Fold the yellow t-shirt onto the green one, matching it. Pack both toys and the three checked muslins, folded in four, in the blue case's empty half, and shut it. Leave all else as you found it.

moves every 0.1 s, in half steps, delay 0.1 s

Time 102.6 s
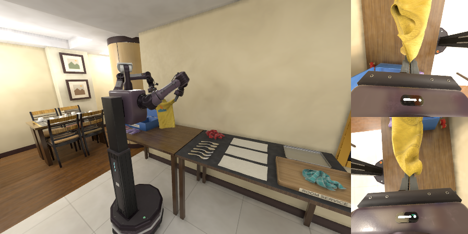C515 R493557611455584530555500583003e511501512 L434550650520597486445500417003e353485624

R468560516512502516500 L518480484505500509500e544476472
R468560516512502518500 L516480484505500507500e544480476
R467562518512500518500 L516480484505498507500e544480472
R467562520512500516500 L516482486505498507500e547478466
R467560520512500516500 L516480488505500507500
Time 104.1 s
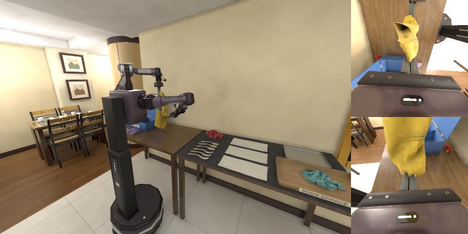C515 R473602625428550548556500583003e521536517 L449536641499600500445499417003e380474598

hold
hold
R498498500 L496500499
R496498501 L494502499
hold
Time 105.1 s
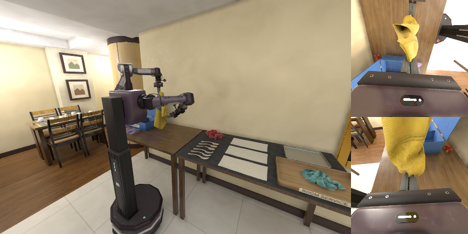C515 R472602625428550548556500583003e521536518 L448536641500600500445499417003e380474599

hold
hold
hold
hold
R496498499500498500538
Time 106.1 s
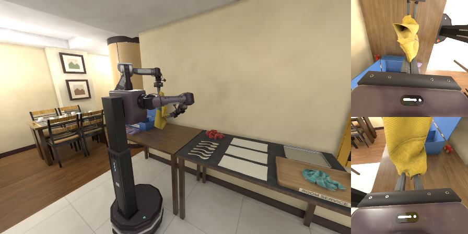C515 R472602625428550548555500583035e520536518 L448536641500600500445499417003e380474599

R501494496500500500520
R514470488502500500500
R527442479504500503525e502478470
R534430474
R532434474501500504500
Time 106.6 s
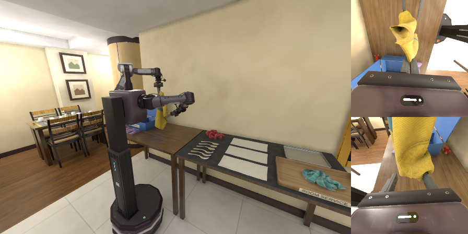C515 R477594622427548549555499583080e521532511 L448536641500600500445499417003e380474599

R516460486
R503486496
hold
R496500501
hold
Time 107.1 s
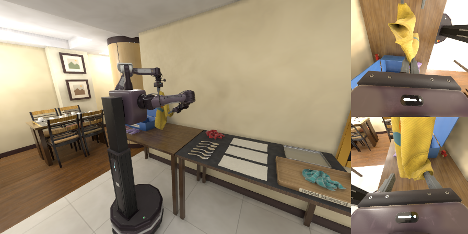C515 R481587620426547549555500583080e521531508 L448536641500600500445499417003e380474599

hold
hold
R494498497
hold
hold
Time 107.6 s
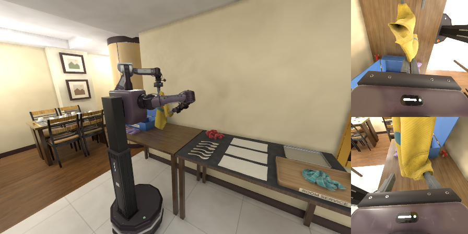C515 R480587620426547549555500583080e521531508 L448536641500600500445500417003e380474599

hold
hold
hold
hold
hold
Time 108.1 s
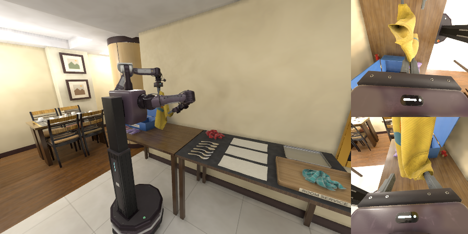C515 R480587620426547549555500583080e521531508 L448536641500600500445499417003e380474599

hold
hold
hold
hold
hold
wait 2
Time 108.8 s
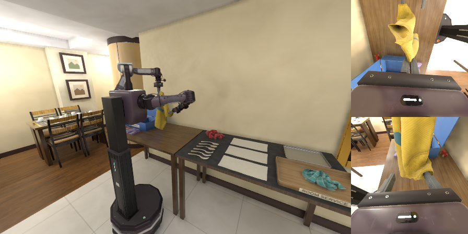C515 R480587620426547549555500583080e521531508 L448536641500600500445499417003e380474599

hold
hold
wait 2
R513492476502500502500
R531488454503500505500
R538484445503500505500
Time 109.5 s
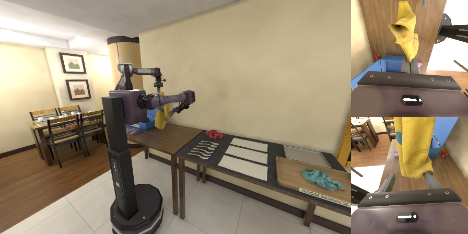C515 R485586613425544550555500583080e521531502 L448536641500600500445499417003e380474599

R533484450503500505500
R516492470
R503498492
hold
R496500501500500500500
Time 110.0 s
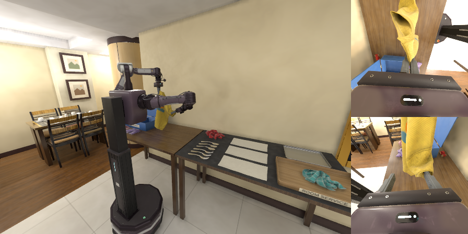C515 R489584608425543550555500583080e520532496 L448536641500600500445499417003e380474599

hold
hold
hold
hold
hold
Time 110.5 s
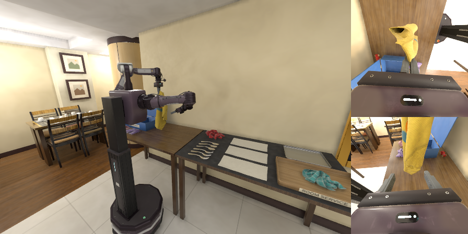C515 R489584608425542550556500583080e520532496 L448536641500600500445500417003e380474599

hold
R496498499
hold
hold
hold
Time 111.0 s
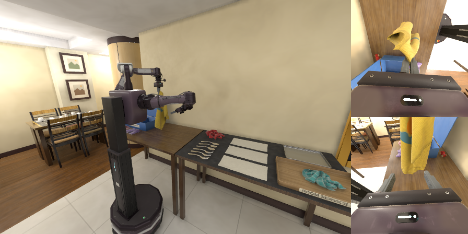C515 R489584608425542550556500583080e520532496 L448536641500600500445499417003e380474599

hold
hold
hold
hold
hold
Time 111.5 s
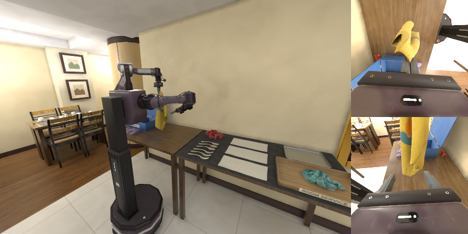C515 R489584608425542550556500583080e520532496 L448536641500600500445499417003e380474599

hold
hold
hold
hold
hold
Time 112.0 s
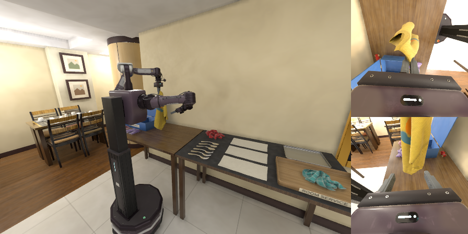C515 R489584608425542550556500583080e520532496 L448536641500600500445499417003e380474599

hold
hold
hold
hold
hold
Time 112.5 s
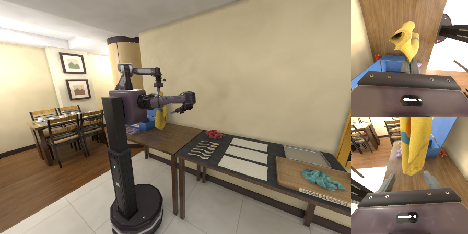C515 R489584608425542550556500583080e520532496 L448536641500600500445499417003e380474599

hold
hold
hold
hold
hold
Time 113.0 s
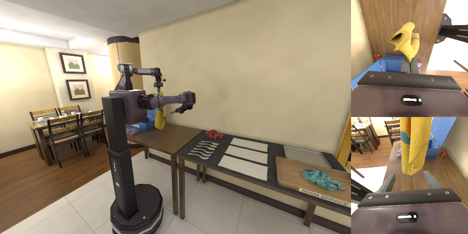C515 R489584608425542550556500583080e520532496 L448536641500600500445499417003e380474599

hold
hold
hold
hold
hold
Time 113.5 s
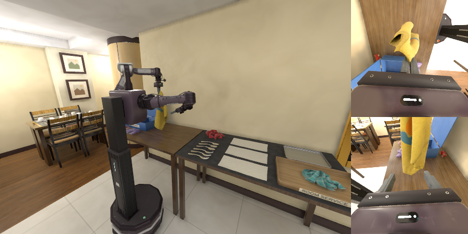C515 R489584608425542550556500583080e520532496 L448536641500600500445499417003e380474599

hold
hold
hold
hold
hold
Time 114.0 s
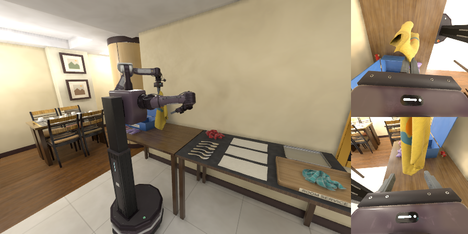C515 R489584608425542550556500583080e520532496 L448536641500600500445499417003e380474599

L496498499500510500500
L496498499500522500500
L496498499500526498500
L494500499500526498500
L494500499500526500500
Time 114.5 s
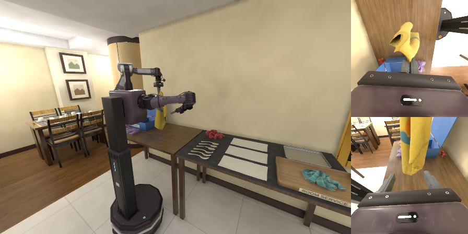C515 R489584608425542550556500583080e520532496 L448536641500600500430500428003e379473598

L496498499500526500500
L496498497500526500500
L496500497500526500500
L496500499500526498500
L496498499500526498500e507504505
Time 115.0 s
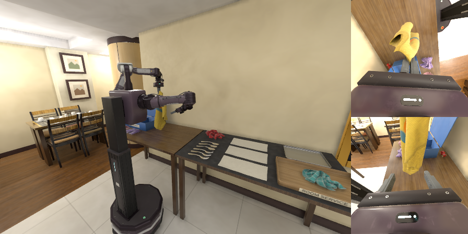C515 R489584608425542550556500583080e520532496 L448537641500600500414500448002e378473597

L494498499500526500500
L496500497500528500500e512506502
L496498497500526500500
L496498499500526500500
L496498497500526500500
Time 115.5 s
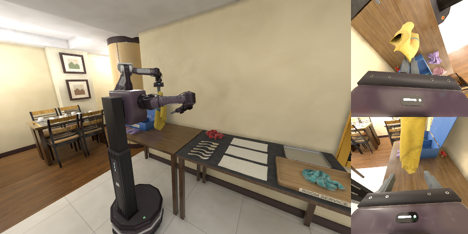C515 R489584608425542550556500583080e520532496 L448536641499600500404499472002e379473597

L494500497500526500500e509504507
L494500499500526498500
L496500501500526500500
L496498499500526500500e514506500
L498498498500526500500
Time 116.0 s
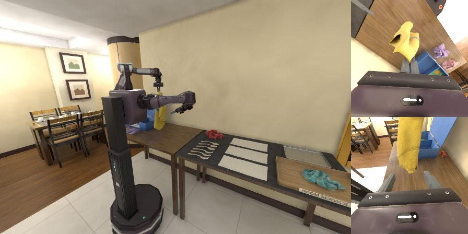C515 R489584608425542550556500583080e520532496 L448536641500600500400500497003e379473597

L496500497500526500500
L496498497500526500500e508506503
L494498499500526498500
L496500499500524500500
L496500499500516500500
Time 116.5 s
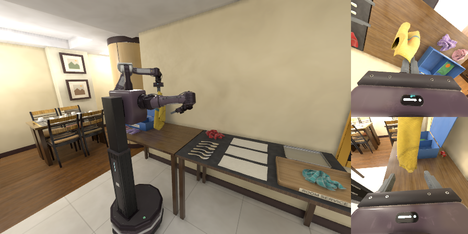C515 R489584608425542550556500583080e520532496 L448537641499600500403499523003e379473597

L496498497
hold
hold
hold
hold
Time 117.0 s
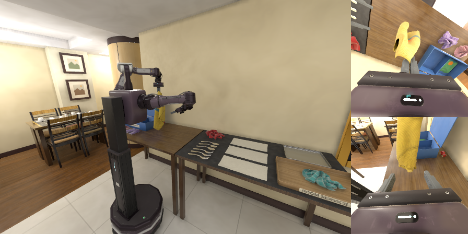C515 R489584608425542550556500583080e520532496 L448536641500600500403500524003e378473597

hold
L496498501
hold
hold
hold
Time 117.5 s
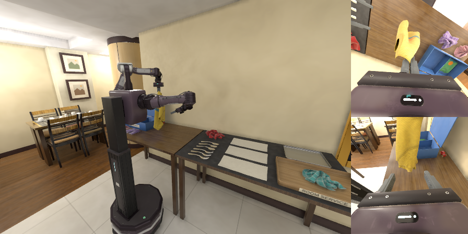C515 R489584608425542550556500583080e520532496 L448536641500600500403500524003e379473597

hold
hold
hold
hold
hold
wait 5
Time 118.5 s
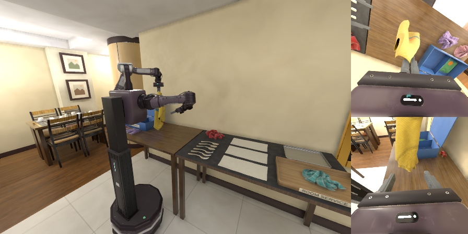C515 R489584608425542550556500583080e520532496 L448536641500600500403500524003e379473597

hold
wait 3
L494498497500512500500
L494498497500522500500e510506503
L496500499500526500500
L496500499498528500500
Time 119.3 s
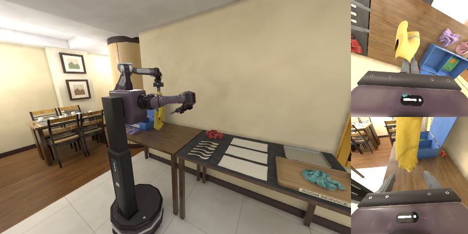C515 R489584608425542550556500583080e520532496 L448536641500600500406500534003e379473597

L496498497498528500500
L496498497500526500500e508504503
L496500499500526500500
L496500499500526500500
L494498499500526498500e508506503
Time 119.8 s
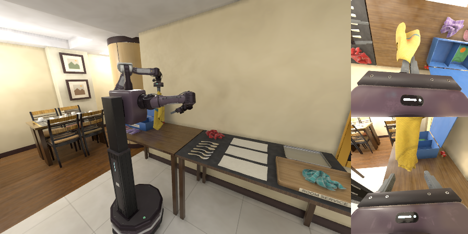C515 R489584608425542550556500583080e520532496 L448536641499600500418500557003e379472596

L494498499500526498500
L496500499500526500500
L496498497500526500500
L496498497500526500500e510504503
L496498499500526500500
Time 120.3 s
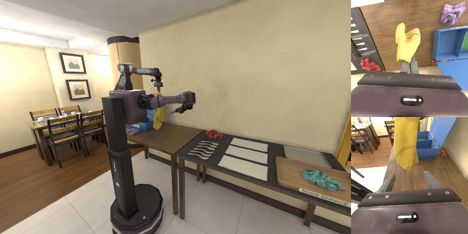C515 R489584608425542550556500583080e520532496 L448536641500600500435500576003e378473597

L496500499500528500500
L496500499500528500500
L494498499500526500500e507506505
L494498497500526500500
L496500497500526500500
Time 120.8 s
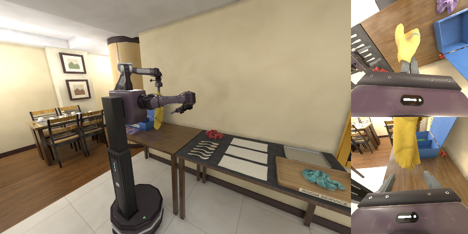C515 R489584608425542550556500583080e520532496 L448536641500600500457500590003e378472596

L496500499500526500500e510506503
L496498499500526498500
L496498499498524500500
L496498497500516500500
L496500497
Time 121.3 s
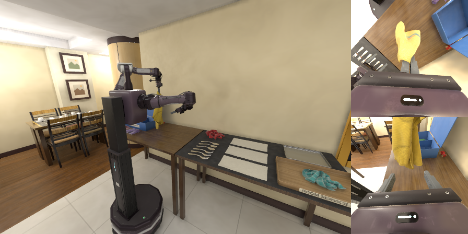C515 R489584608425542550556500583080e520532496 L448536642499600500479500598003e378472596

hold
hold
hold
L496498499
hold
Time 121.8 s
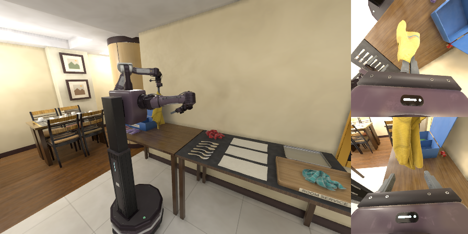C515 R489584608425542550556500583080e520532496 L448536641500600500480500598003e378472596

hold
hold
hold
hold
hold
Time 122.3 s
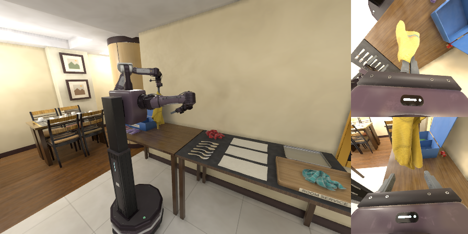C515 R489584608425542550556500583080e520532496 L448536641500600500480500598003e378472596

hold
hold
hold
hold
hold
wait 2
